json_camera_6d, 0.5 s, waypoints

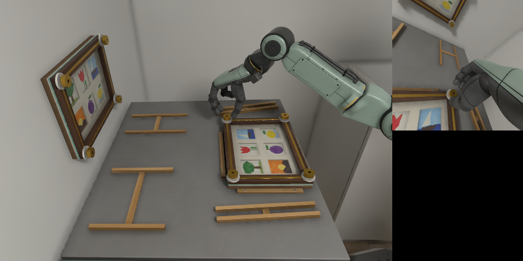R 97 -63 874, 2 81 59, -84 -31 44, 34, tips 19 29 149, 31 82 150, 8 83 150, -13 48 80. Base. Camera 1306, -4 -81 -58
{"arm": {"position": [0.097, -0.063, 0.874], "rotation": [-0.537, 0.508, -0.673, -0.843, -0.305, 0.443], "gripper": 0.034, "thumb": [0.019, 0.029, 0.149], "index": [0.031, 0.082, 0.150], "middle": [0.008, 0.083, 0.150], "ring": [-0.013, 0.048, 0.080]}, "base": [0.000, 0.000, 0.000]}

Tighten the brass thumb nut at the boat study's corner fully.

{"arm": {"position": [0.098, -0.050, 0.881], "rotation": [-0.538, 0.506, -0.674, -0.843, -0.307, 0.442], "gripper": 0.034, "thumb": [0.019, 0.029, 0.149], "index": [0.031, 0.083, 0.149], "middle": [0.008, 0.083, 0.150], "ring": [-0.013, 0.048, 0.080]}, "base": [0.000, 0.000, 0.000]}
